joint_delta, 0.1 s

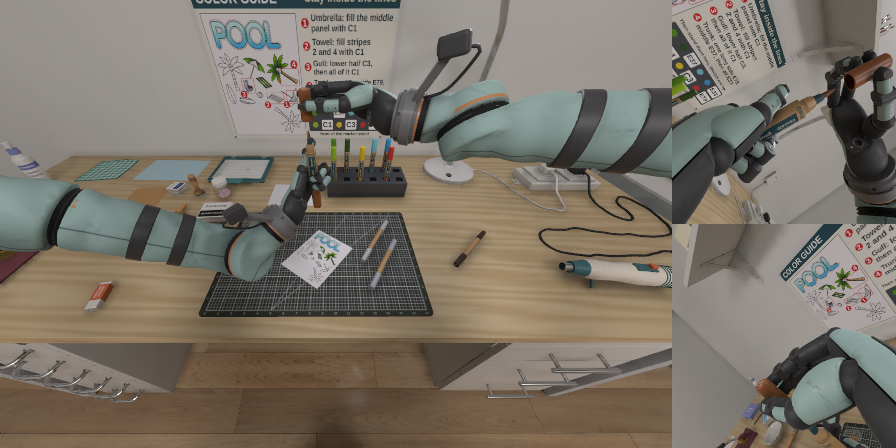R joints 127 66 -93 102 59 12 135, 595 37 342, -25 97 0, 97 25 0, 7, tips 12 27 104, 20 47 105, 5 47 106. L joints 121 56 -116 112 -40 -76 -76, 587 -9 247, -5 -89 45, -100 1 -9, 0, tips 54 -81 66, 20 -38 48, 5 -37 45. Torso joints 88. Base. Head 0 23. Camera 277 0 429, 72 0 -69, 0 -100 0

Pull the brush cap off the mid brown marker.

R514504484500490507508493t501513496i499494498m500494497 L491496501496496496501500t499500500i500497498m500496498 B500500500
